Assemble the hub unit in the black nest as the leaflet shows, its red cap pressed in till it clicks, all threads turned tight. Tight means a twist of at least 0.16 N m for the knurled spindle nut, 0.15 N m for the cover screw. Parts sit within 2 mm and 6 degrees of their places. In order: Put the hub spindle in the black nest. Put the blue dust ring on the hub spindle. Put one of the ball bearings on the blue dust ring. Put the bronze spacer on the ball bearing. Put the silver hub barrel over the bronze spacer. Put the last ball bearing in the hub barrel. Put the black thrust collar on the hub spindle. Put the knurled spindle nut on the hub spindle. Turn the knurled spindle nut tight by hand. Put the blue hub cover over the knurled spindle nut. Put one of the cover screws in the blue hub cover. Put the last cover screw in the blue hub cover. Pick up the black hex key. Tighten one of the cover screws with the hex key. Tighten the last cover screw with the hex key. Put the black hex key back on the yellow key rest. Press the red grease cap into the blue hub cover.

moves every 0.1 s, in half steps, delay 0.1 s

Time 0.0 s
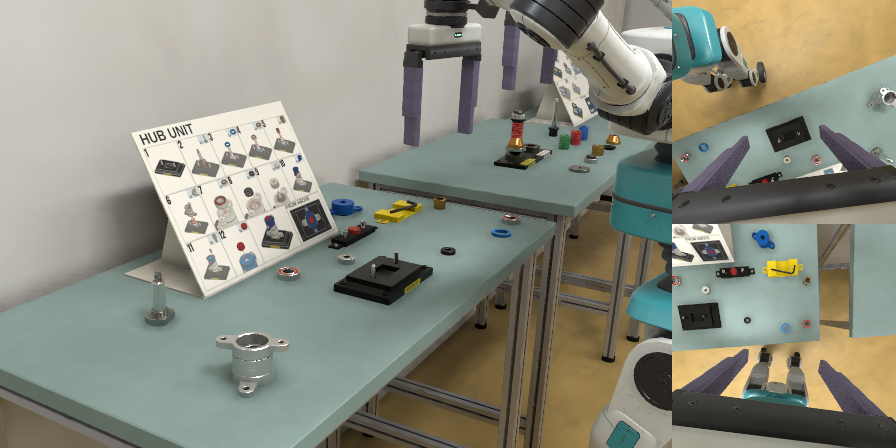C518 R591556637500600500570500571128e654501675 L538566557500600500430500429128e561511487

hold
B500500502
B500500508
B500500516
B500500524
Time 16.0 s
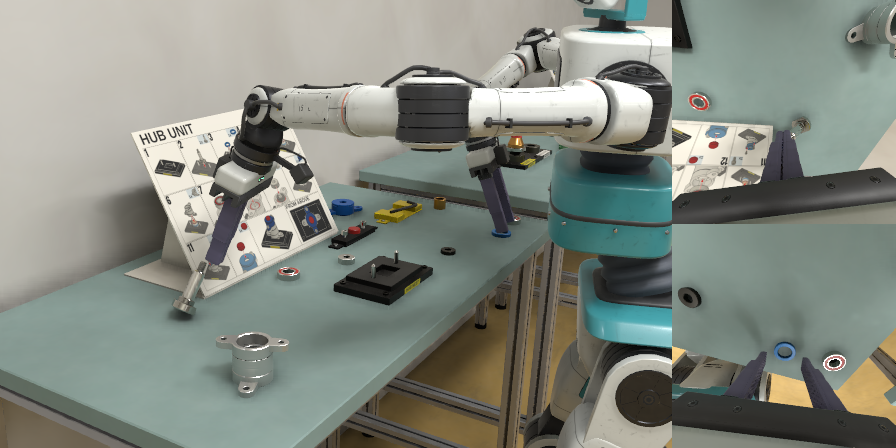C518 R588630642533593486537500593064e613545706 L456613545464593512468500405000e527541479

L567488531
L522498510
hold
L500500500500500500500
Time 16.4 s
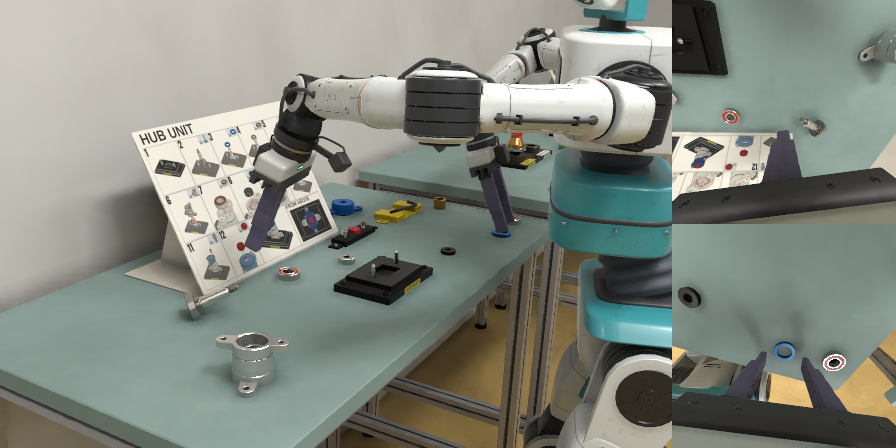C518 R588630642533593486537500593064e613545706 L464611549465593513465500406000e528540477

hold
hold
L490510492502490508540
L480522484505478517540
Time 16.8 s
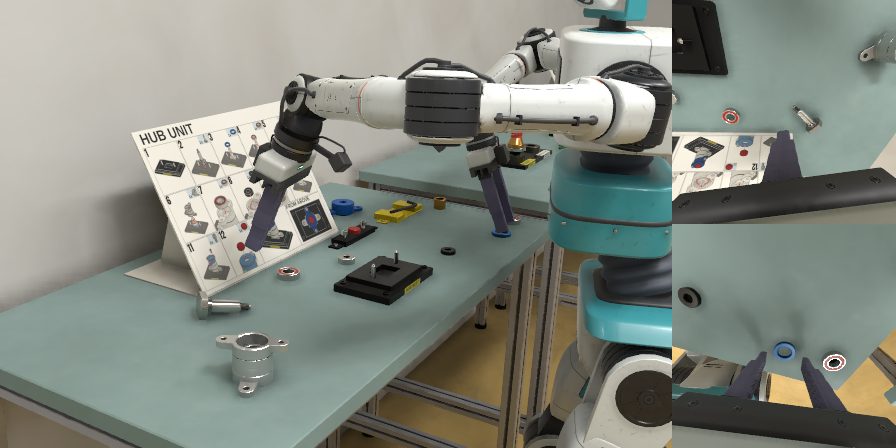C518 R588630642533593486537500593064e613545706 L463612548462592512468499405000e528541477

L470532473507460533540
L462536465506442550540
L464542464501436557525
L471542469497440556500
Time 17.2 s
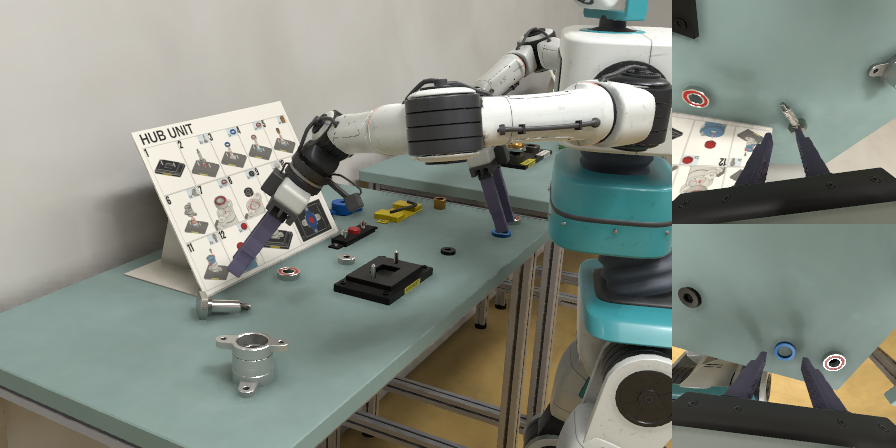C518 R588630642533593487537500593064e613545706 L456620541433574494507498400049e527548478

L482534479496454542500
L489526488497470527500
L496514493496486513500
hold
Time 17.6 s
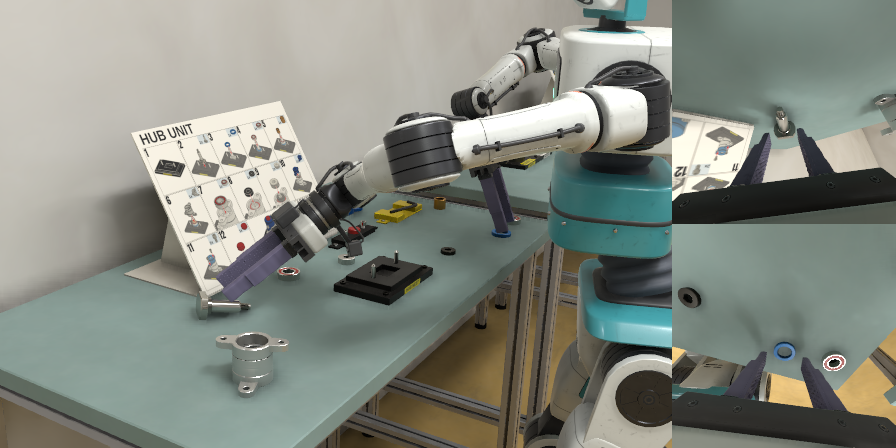C518 R588630642533593487537500593064e613545706 L453626538422558474531500405049e524558488

hold
L500516500e499502504
L502530500e499508506
L502532500e500514508
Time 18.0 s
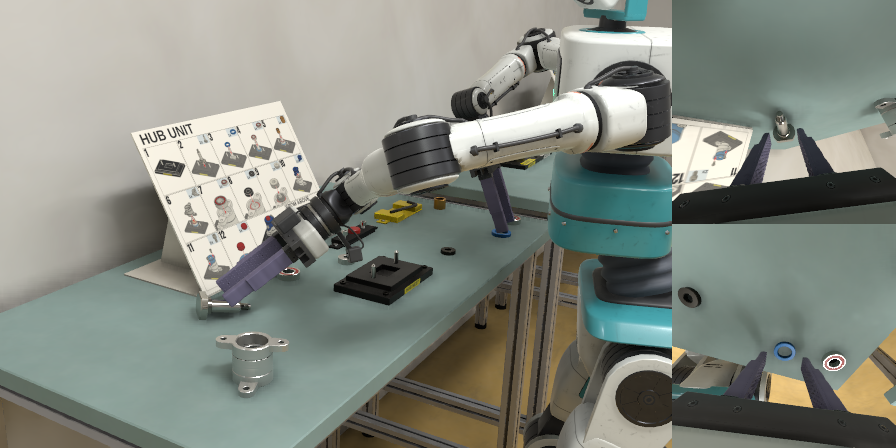C518 R588630642533593487537500593064e613545706 L453629538422557474531500405049e524558489

L502526500
L500516502
hold
hold
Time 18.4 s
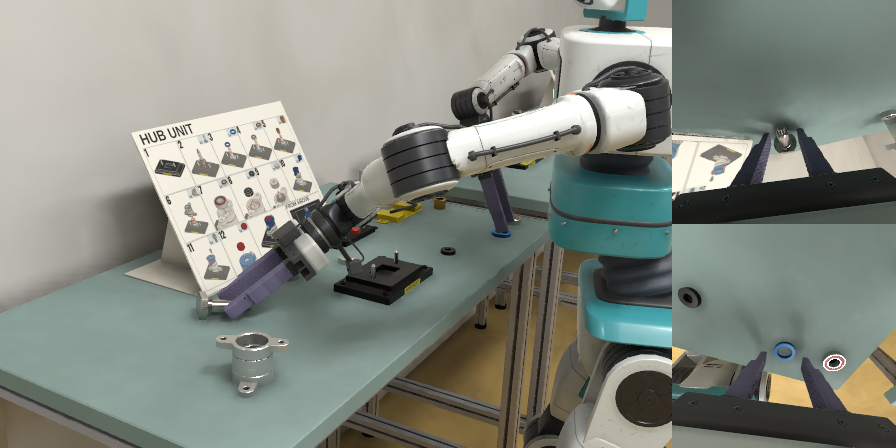C518 R588630642533593486537500593064e613545706 L454633538422557474531499405049e524561490

hold
L500498500502500500460
L500500500502500502460
L500500500500500502460
L500500500500500500460
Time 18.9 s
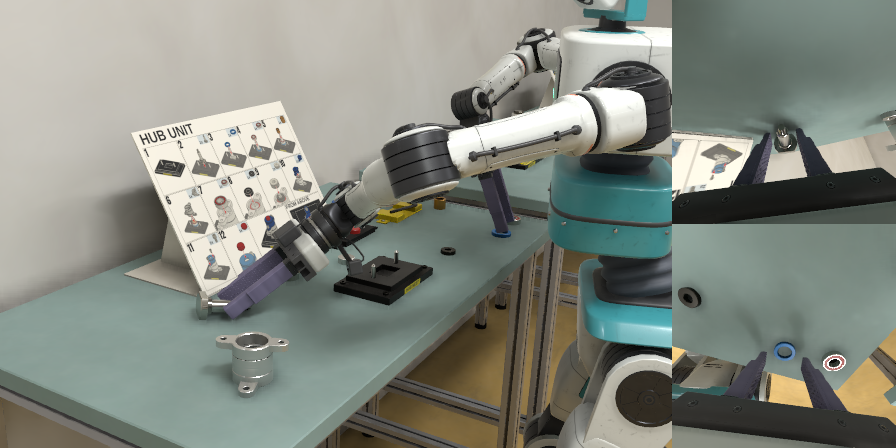C518 R588630642533593486537500593064e613545706 L454633538422557475531501405023e524561490

L500500500500500498477
hold
L502490500
L505474503500502498500
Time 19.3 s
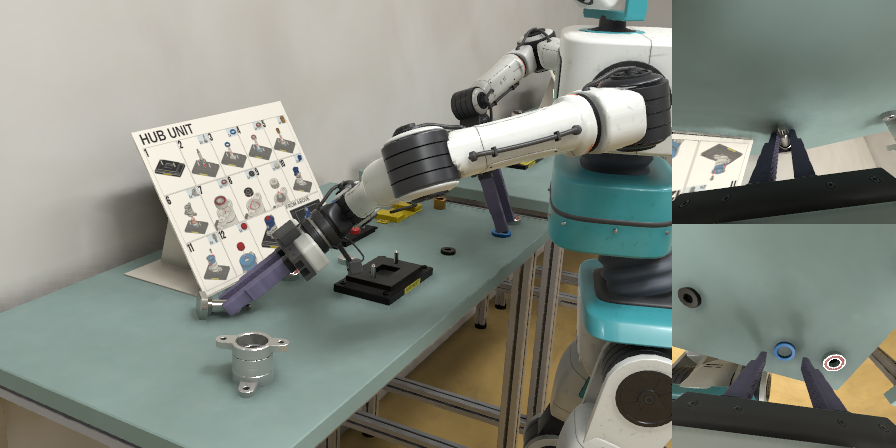C518 R588630642533593486537500593064e613545706 L454632538423558475531500405019e524560489

L522454518505510483500
L557446540512522457500e508438458
L582446555512532436500e510440459
L596452562509538425500
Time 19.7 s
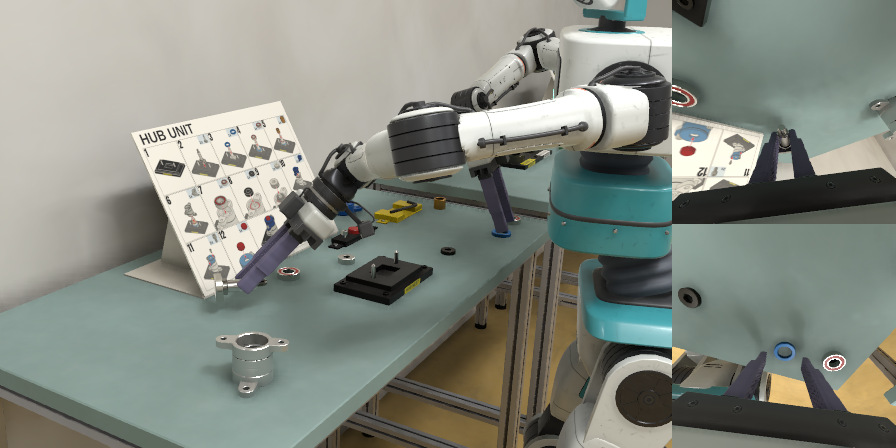C518 R588630642533593486537500593064e613545706 L465622545441580489516499401019e525550482

L605460567506542417500
L614462569499544413500
L622464570492546410500
L625466567484546409500
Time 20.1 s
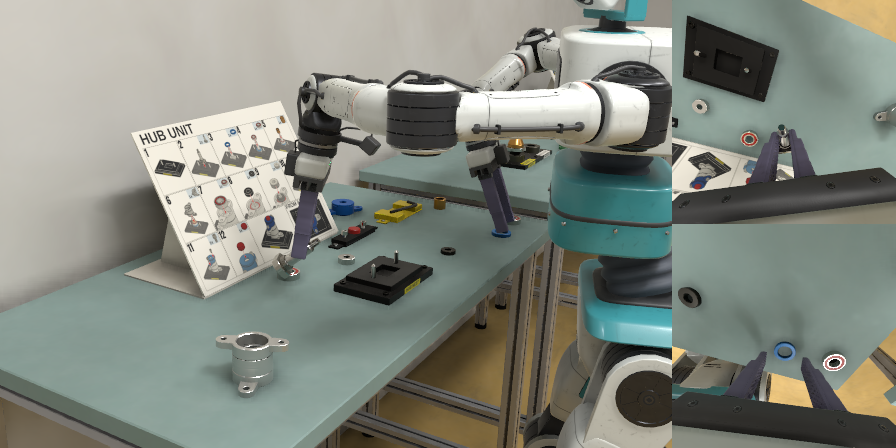C518 R588630642533593487537500593064e613545706 L490614559502600498482499402019e522545493

L624472561477546415500
L619480556472542422500e495504670
L603488547471536434500e515494668
L568500533480524459500e523494626
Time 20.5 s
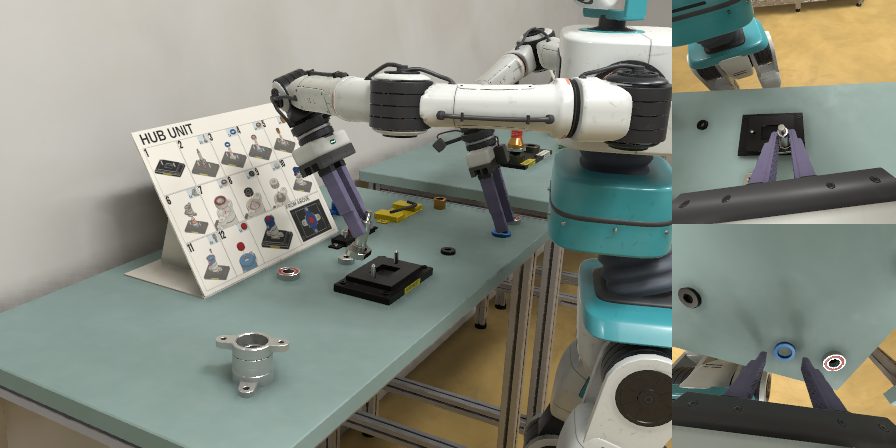C518 R588630642533593487537500593064e612545705 L515610571554579470452500412019e521546529

L539512521490512482500
L514508507497504495500
L504504501
L500500500
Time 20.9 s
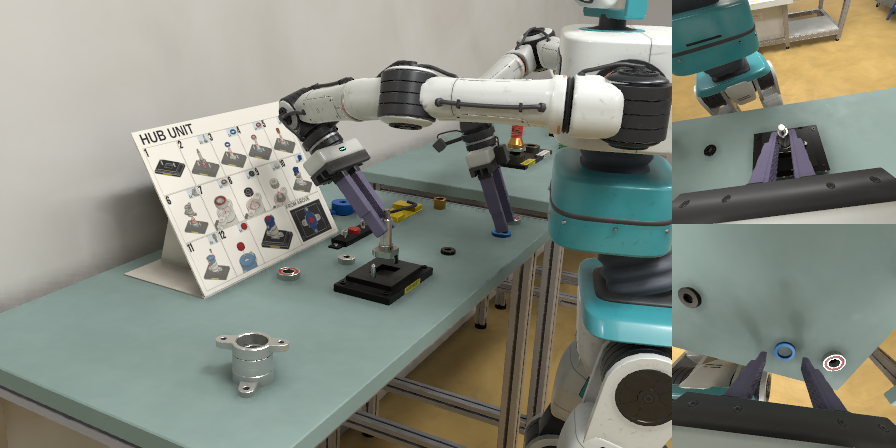C518 R588630642533593487537500593064e612545705 L520611573558573464447500415019e524547538

Le504488507
hold
hold
L500506500500498500500
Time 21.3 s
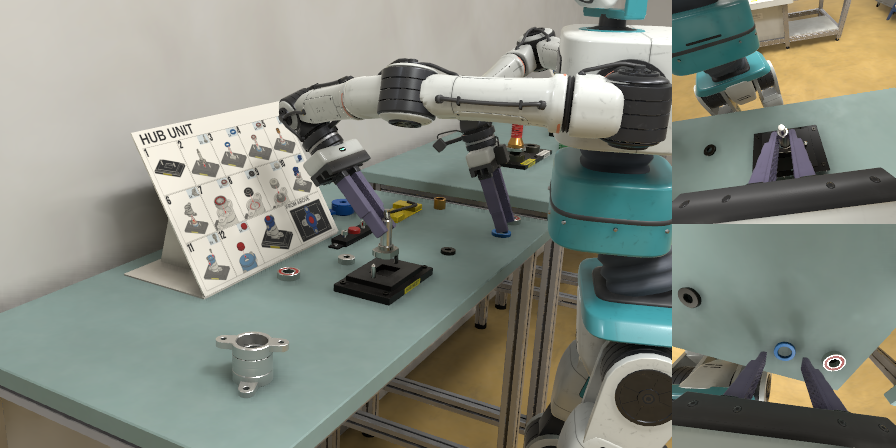C518 R588630642533593486537500593064e612545706 L520612573558573464447500415019e524546538

L500518500
L500532500500498500500e503514504
L502538500e502516510
L500534500
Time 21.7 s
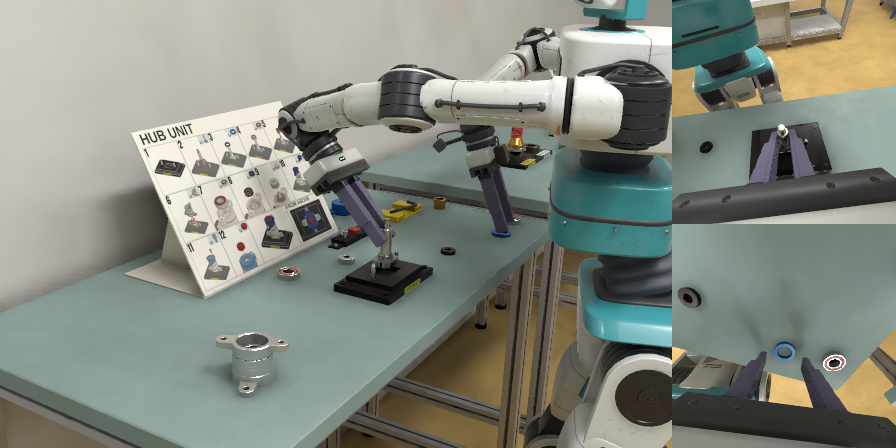C518 R588631642533593487537500593064e612545706 L520618573559573464448500415019e524549539

L500524500
L500512500
L500502500
hold
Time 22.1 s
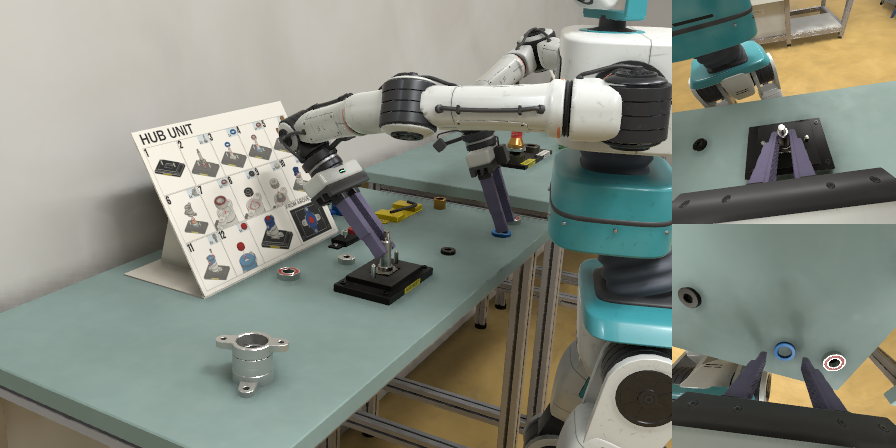C518 R588630642533593486537500593064e613545706 L520621573559573464448500415019e525551540

hold
L500502500500500500540
L500502500500500500540
L500502500500500500540
L500502500500500500540
L500500500500500500524
hold
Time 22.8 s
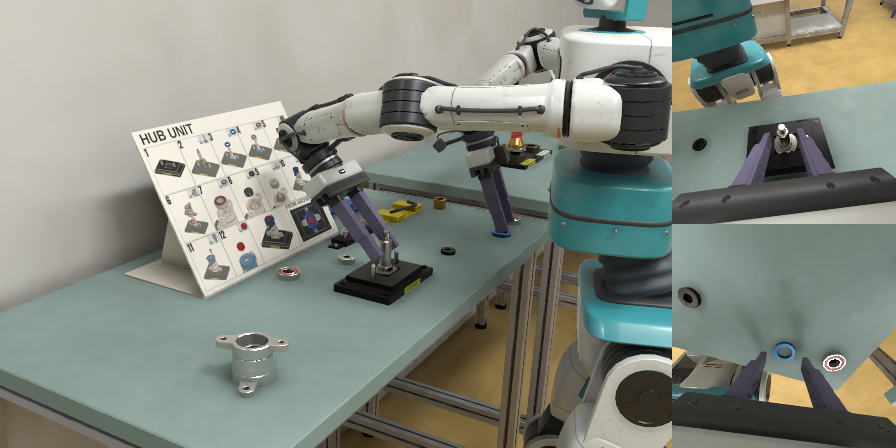C518 R588630642533593486537500593064e613545706 L520622573559573464448500415059e525551540

R500504500 L500490500
R500510500 L500472500
R500514500 L494448491504496507500
R500516500 L486426478510492518500
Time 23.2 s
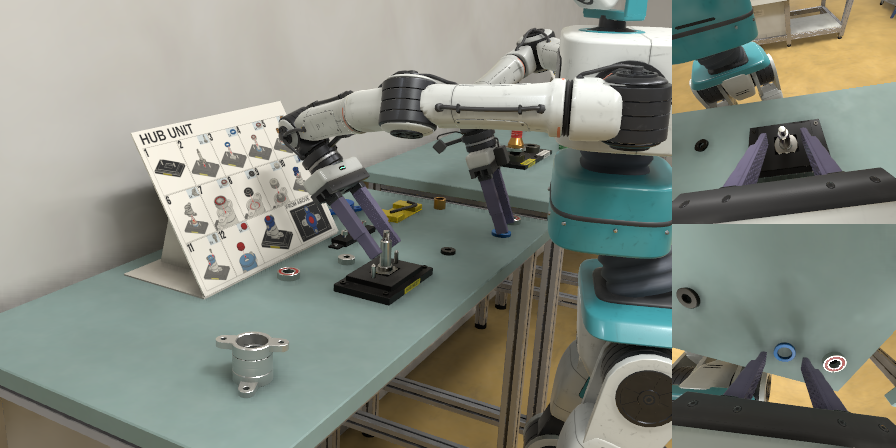C518 R588632642533593486537500593064e612546705 L520617573558573465448500414060e523547536

R500512498 L473420456516486529500e482402379
L460432434520482539500e499402349
L451452416521480545500e516424336
L444474405522480547500e532450334
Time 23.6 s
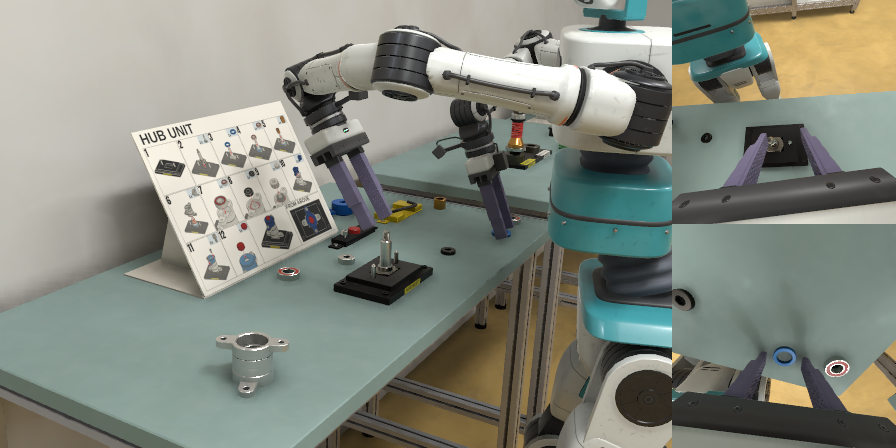C518 R588634642533593486537500593064e611546705 L513602562540590481458499409060e522527505

L444496401520480547500e545472346
L444518401515480546500e554494361
L453528418511484536500e548510395
L469528447506490521500
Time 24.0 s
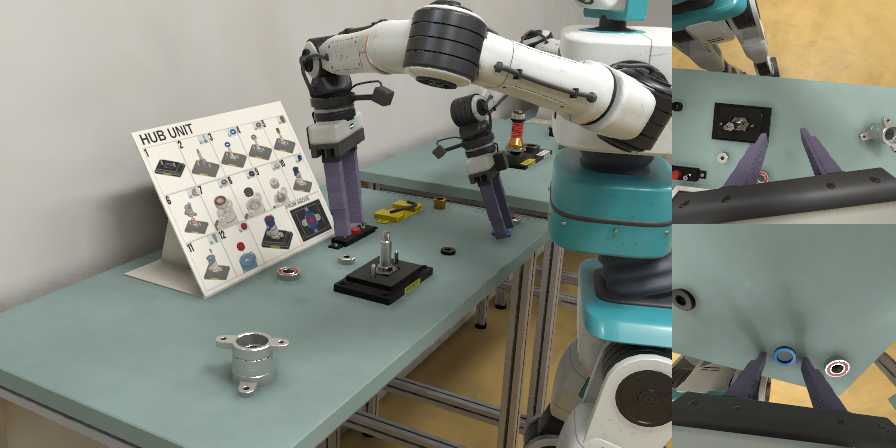C518 R588634642533593486537500593064e611546705 L501603541507600498473500404060e532525475

L484520473502496510500
L494510489
hold
hold
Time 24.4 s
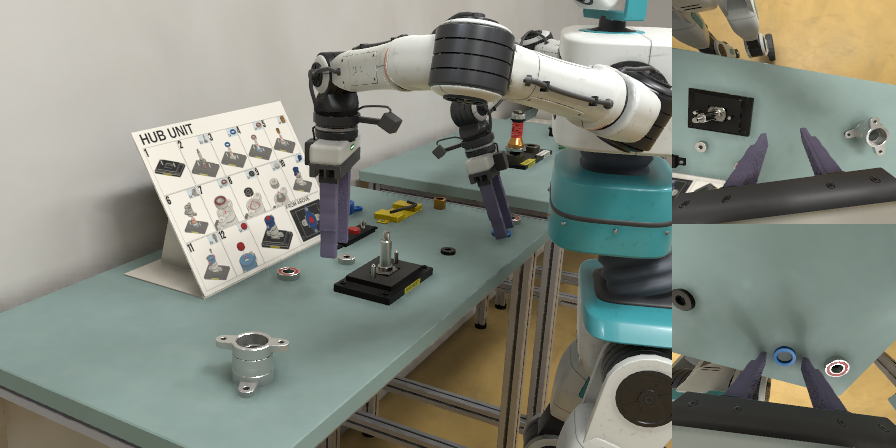C518 R588634642533593486537500593064e611546705 L497606535500600500476500403060e534526471

hold
R500500500500500500460
R500500500500500500460
R500500500500500500460
R500500500500500500460
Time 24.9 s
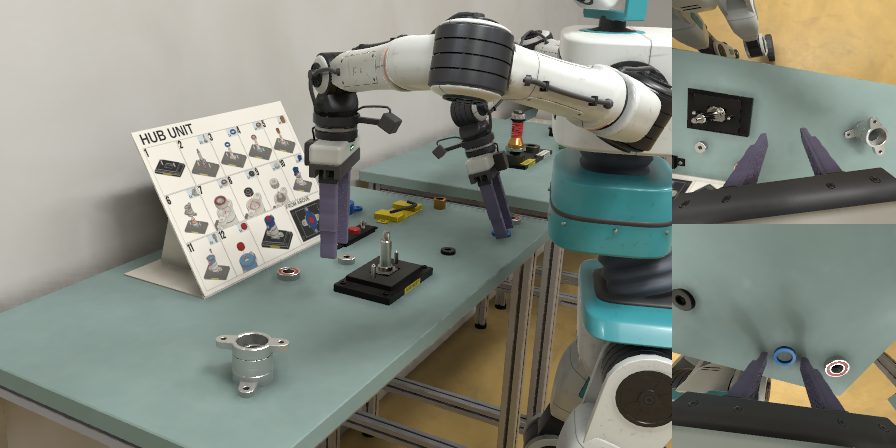C518 R588634642533593487537500593041e611546705 L497606535500600500476500403060e534526471

R500500500500500500460
hold
R497492495500502500500
R489478488500504500500
R474460471500510500500
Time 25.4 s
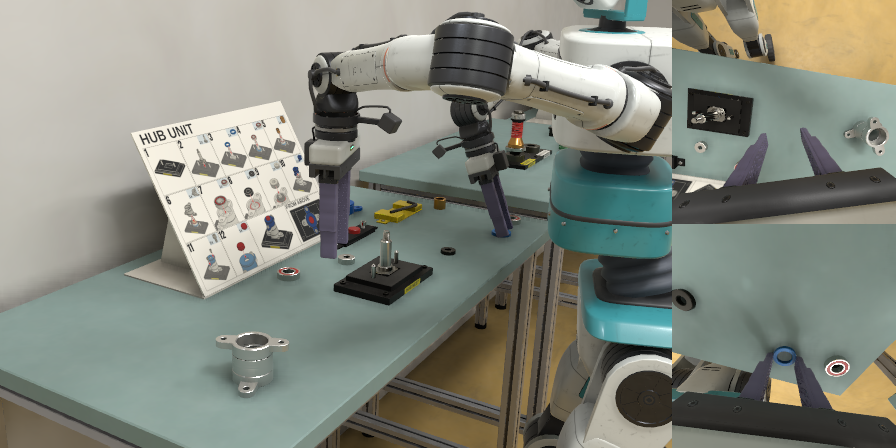C518 R587633641533593486538500593040e610546705 L498606535500600500476500403060e534526471

R451444449500520500500
R435438431500530498500
R427440421500536498500e422470469
R424448415498538500500e425466464
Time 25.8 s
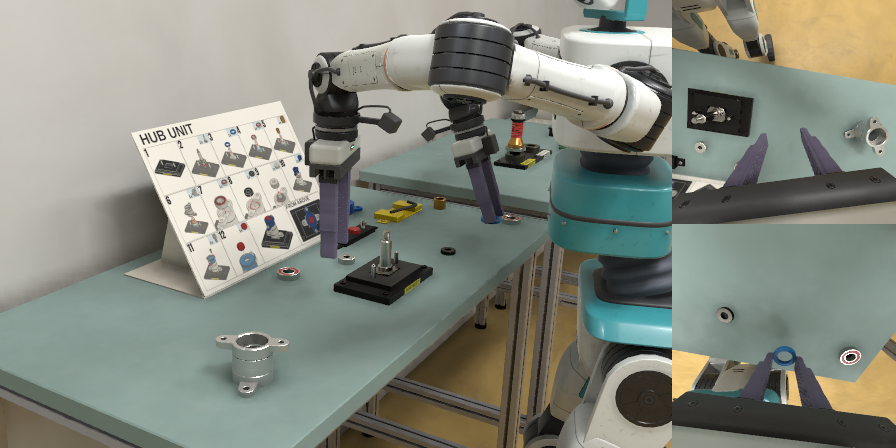C518 R576620629531593481554499584040e596540700 L497606535500600500476500403060e534526471

R422454414498540500500
R419460412498540500500
R417466411498540502500
R415470411498540502500e436476443
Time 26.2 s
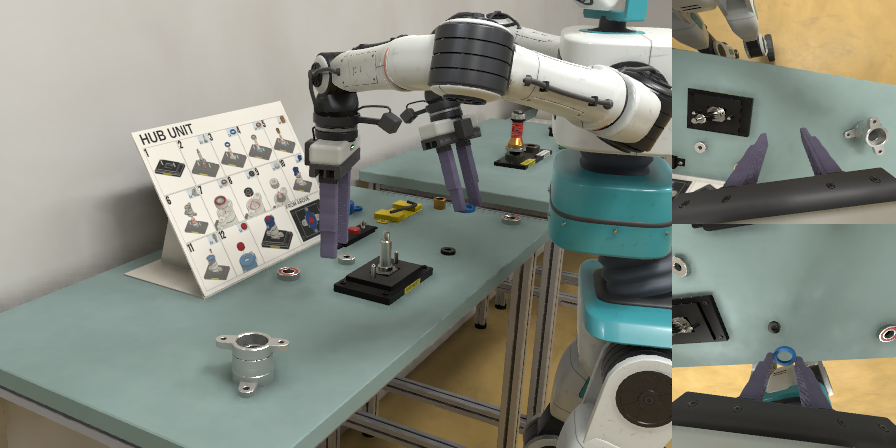C518 R558611610524593473576499565040e579535689 L497606535500600500476500403060e534526471

R415474411498540502500
R413482409498542502500
R413486409498542502500
R413492411498538502500
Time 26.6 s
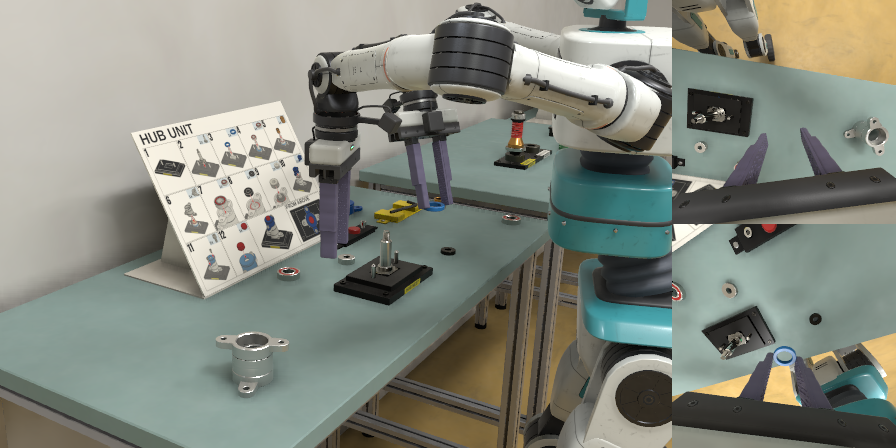C518 R539605590515593467592499538040e565531674 L498606535500600500476500403060e534526471

R413500413498534502500e453490420
R426510427500526502500
R450516453500516502500
R473518479498510502500
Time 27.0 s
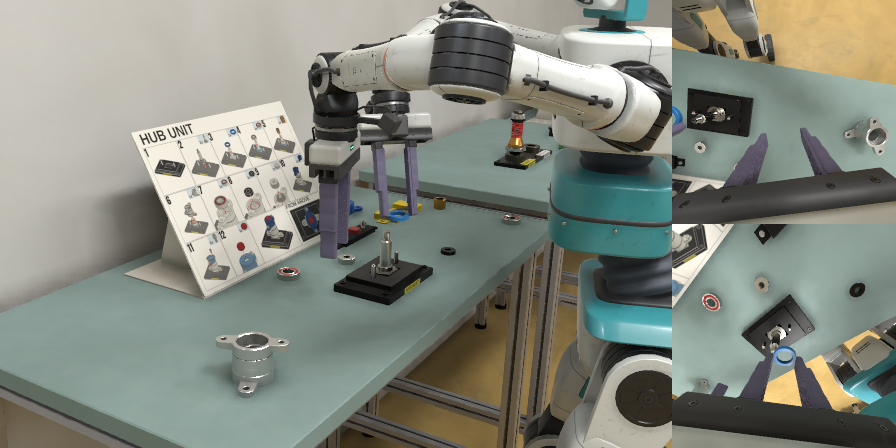C518 R523605573507593465599499517040e556530658 L497606535500600500476500403060e534526471

R489510494498504502500
hold
hold
R501508504
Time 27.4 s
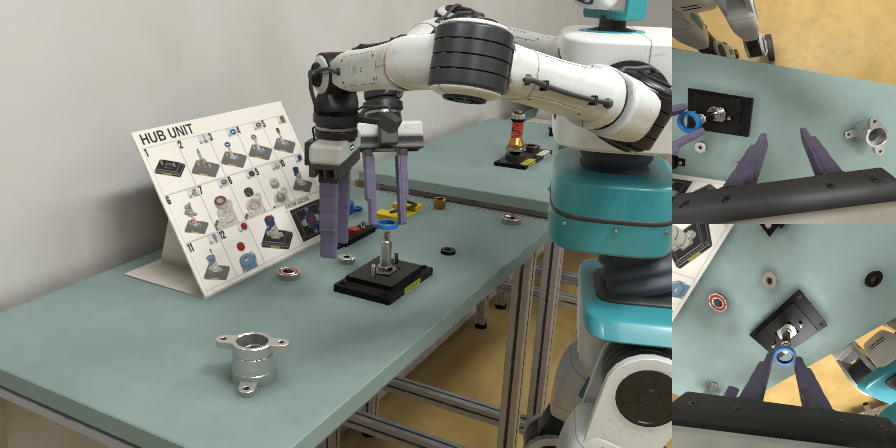C518 R520607571505593464599500514040e556531658 L497606535500600500476500403060e534526471

R499518506
R499538504
R500554500
R502566500
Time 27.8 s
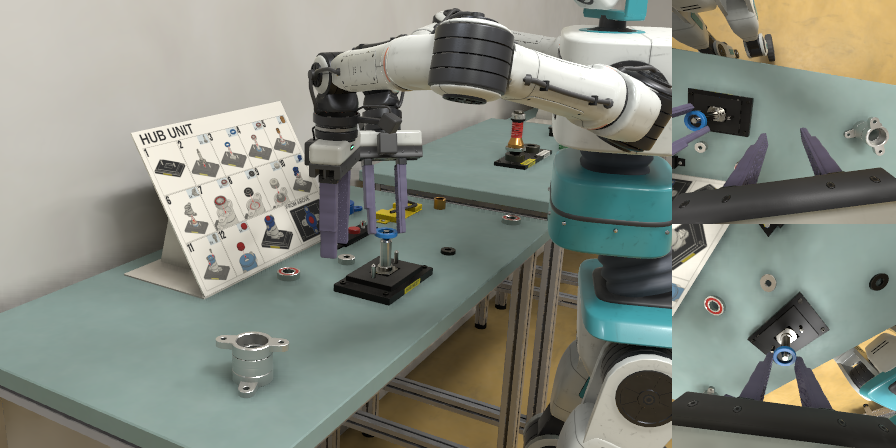C518 R520615572506593464599499515040e555535658 L497606535500600500476500403060e534526471

R500566500
R500554500
R500538500
R500520500
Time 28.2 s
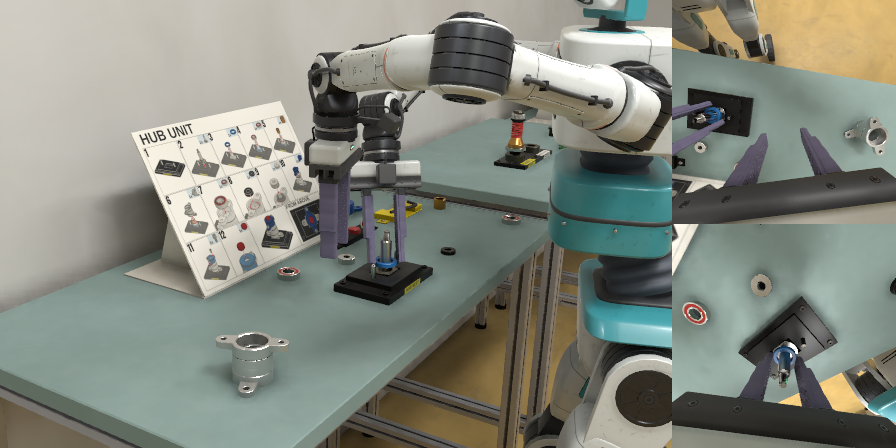C518 R520627572506593464599500515040e554542657 L497606535500600500476500403060e534526471

hold
hold
R500502500500500500512 L500500500500500500506
hold
hold
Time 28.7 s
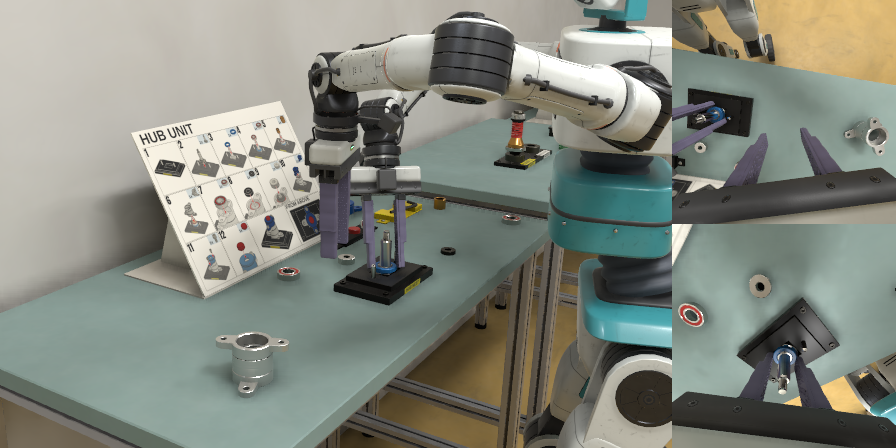C518 R520627572505593464599500515046e554542657 L498606535500600500476500403060e534526471

hold
hold
hold
R500488500 L495504507
R500468500 L490510520
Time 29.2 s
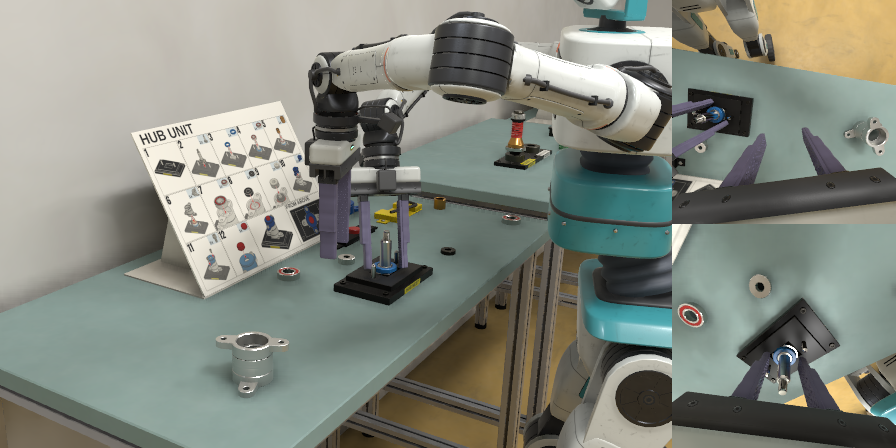C518 R520628572505593464599500515052e554542657 L497606535500600500476500403066e534526472

R500444500 L480518541500498500500
R498420500 L466526566
R504424520502500500500e513452516 L460530584500498502500
R516452550504502499500 L455530593500498502500
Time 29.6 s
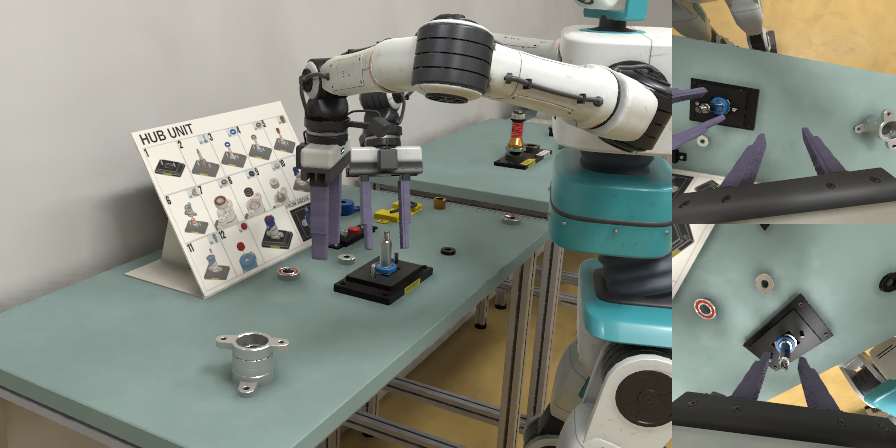C518 R520614572505593464599500514052e556533659 L492611546501600500477500403066e526528485

R527480582504506501500 L454532595500498502500
R531496606506508501500 L455538593500498502500e472528604
R536506617510508500500 L458546586500496502500e481532600
R538508621512510500500 L462556577e487544596
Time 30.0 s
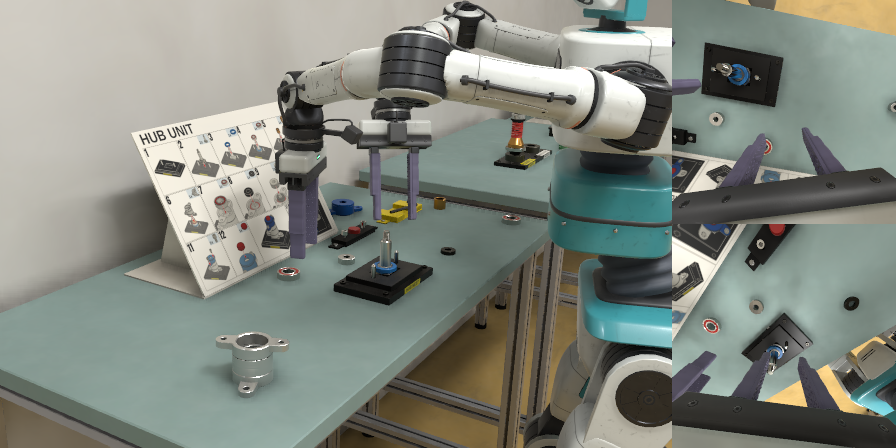C518 R526609591502595468600501510052e567529676 L482619567501600499478500402066e520535508

R538510621512512500500 L469556559e494544575
R538512621512510500500 L481544536
R538514621514510499500 L489526518
R536514621514510497500e578502554
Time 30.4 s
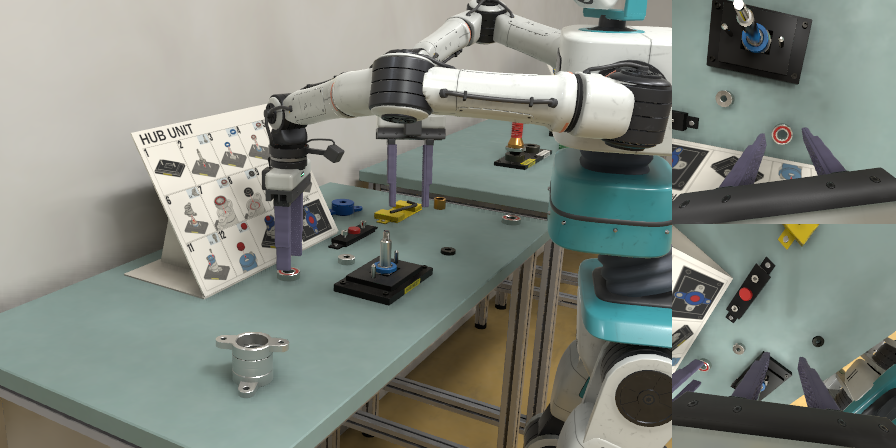C518 R535612618499597476600501501052e584529692 L477630578501600499479499402066e520543520

R537516623514510497500e584506551 L498502500
R539518623514512497500e584512544
R538518621514512499500
R536520621514510499500
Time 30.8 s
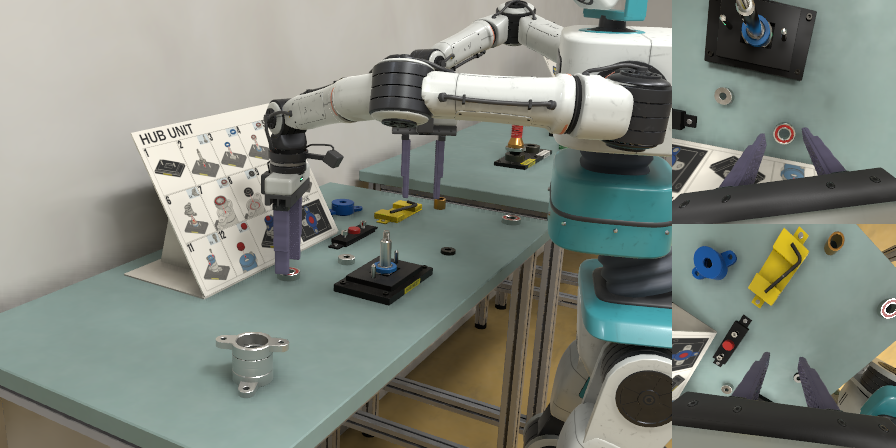C518 R544615644499599485600500493052e604531702 L477630578500600500479500402066e520543520

R537524623514510497500
R537526623514512497500
R536530621514510497500
R538534617512508498500
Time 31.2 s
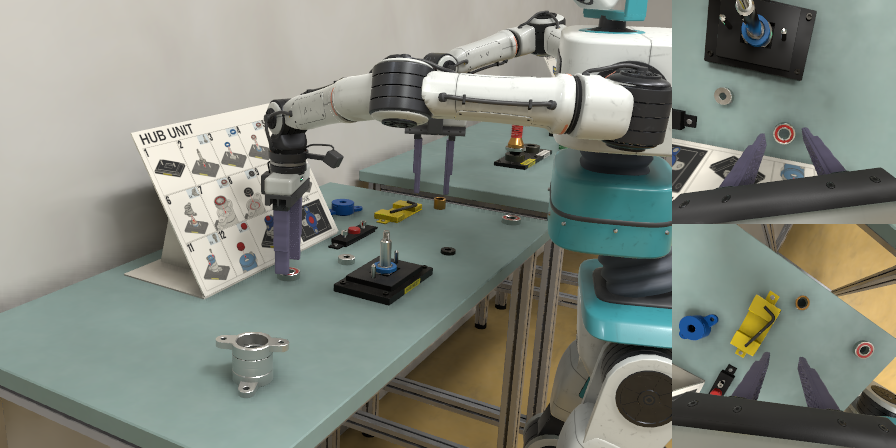C518 R552620670498600494599501484052e622539706 L477630578500600500479500402066e520543520

R532534600509508496500
R522526571
R512516540504502499500
hold
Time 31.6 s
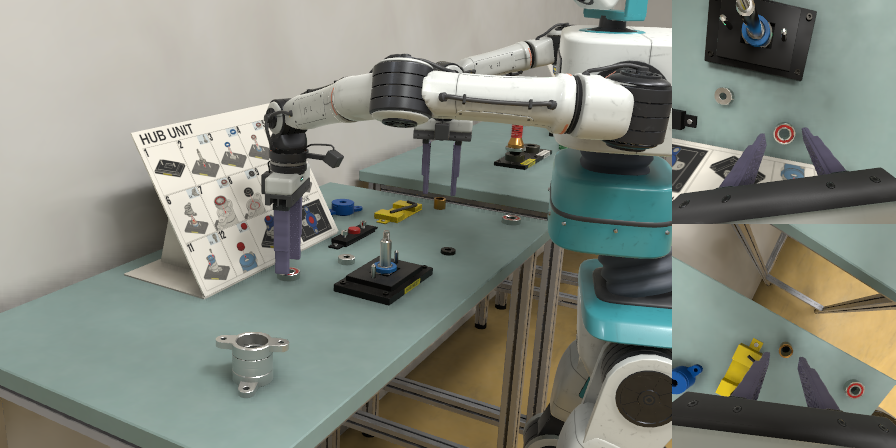C518 R559626689500600499598500480052e630543707 L477630578500600500479500402066e520543520

R501502504
hold
hold
L500508500
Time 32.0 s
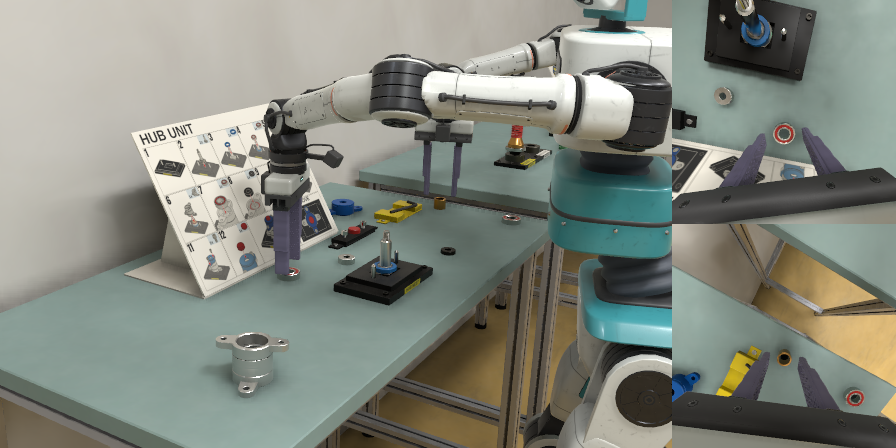C518 R559627690500600500598500480052e630543707 L477630578500600500479500402066e520543520

L502518500500498500500
L502522498
L502520498502500498500
hold
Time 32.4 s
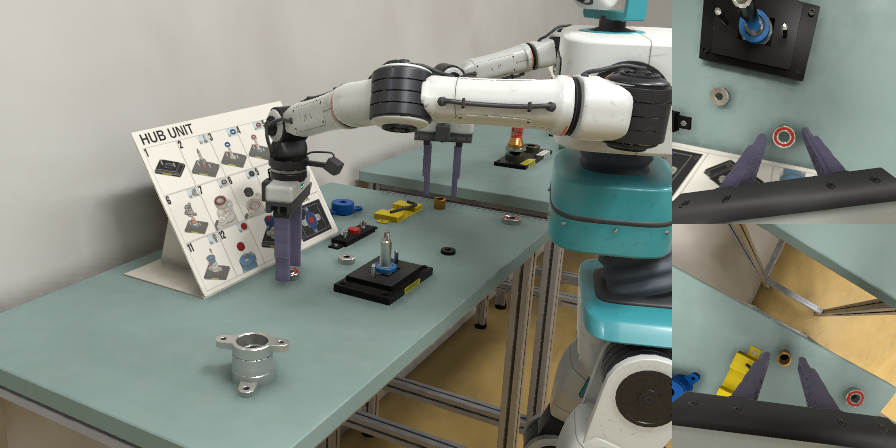C518 R559627690500600500598500480052e630543707 L477634578500600500480500402066e520545520

L500504500500500500500
hold
hold
L500500500500500500460
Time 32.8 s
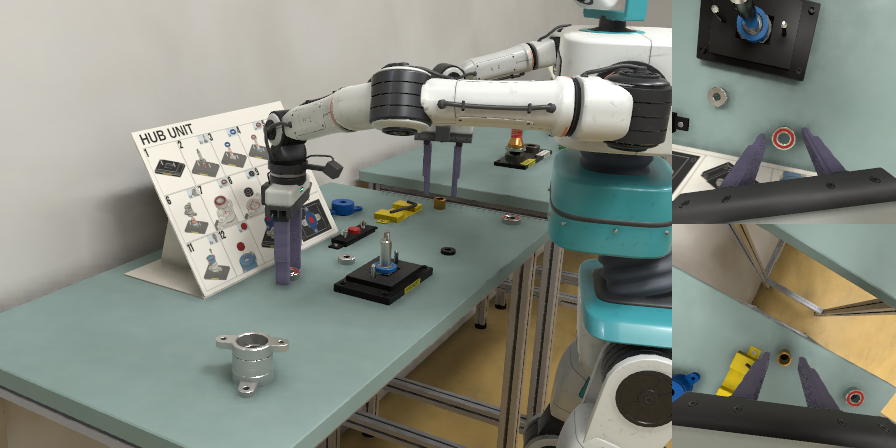C518 R559627690500600500598500480052e630543707 L477635578500600500480500402066e520546520

L500500500500500500460
L500500500500500500460
hold
L500500500500500500460
L500500500500500500460
L500496500500500500490
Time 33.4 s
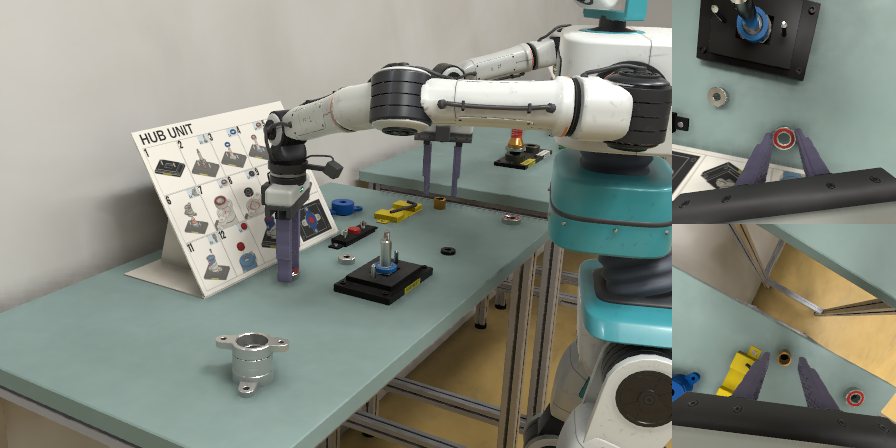C518 R559627690500600500598500480052e630543707 L477635578500600500480500402041e520546520

L504484501500498500490
L512466500500496500490
L532442496500490500500e500454471
L552422494500484500500e504434460
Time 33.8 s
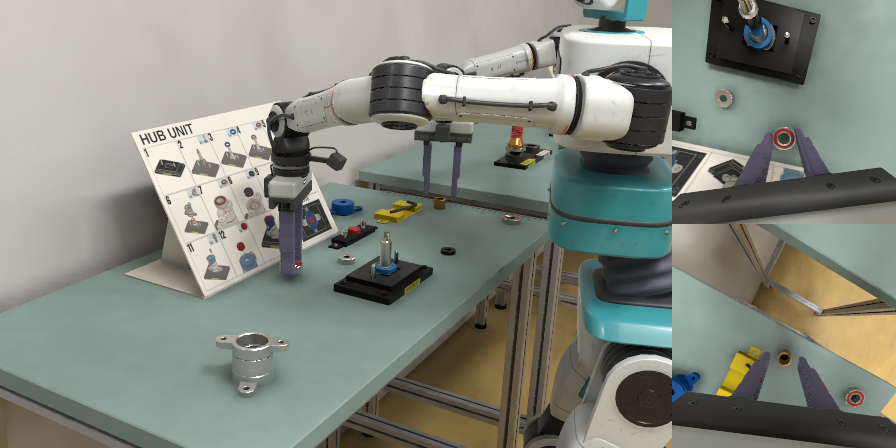C518 R559627690500600500598500480052e630543707 L480627578500600500484500401041e520540517

L570418492500480500500e507434456
L582426492500478498500e512440457
L592438492500478498500e515446460
L600450490499478496500e517452462
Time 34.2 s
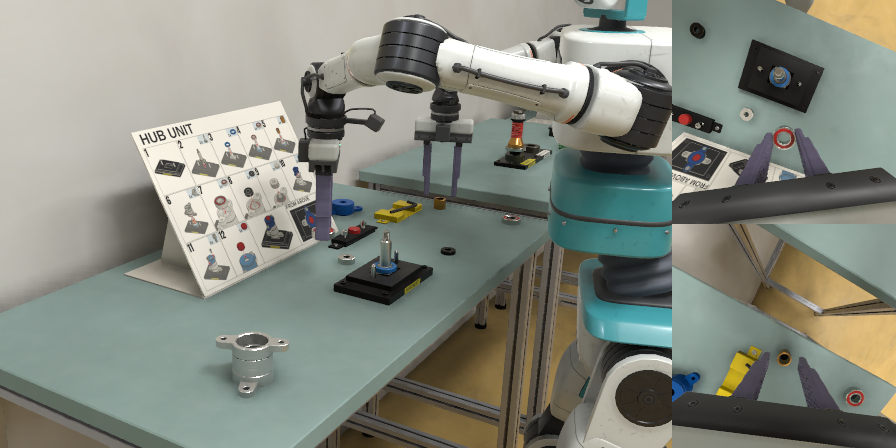C518 R559627690500600500598500480052e630543707 L498611576499600501500501400041e522526507

L604466489499478496500e516458470
L598482491500480498500
L572500494500486498500
L542512496
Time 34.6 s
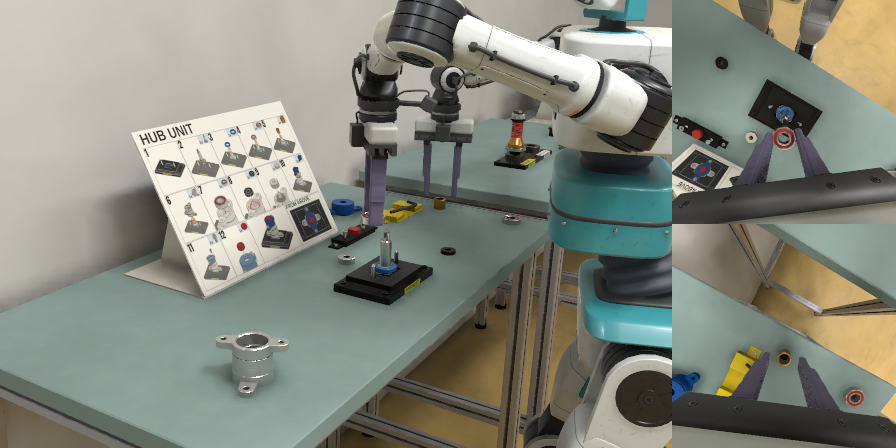C518 R559627690500600500598500480052e630543707 L517607574499600501514501401041e525519502

L518512496500498498500
hold
hold
hold
R502512498 L502504502
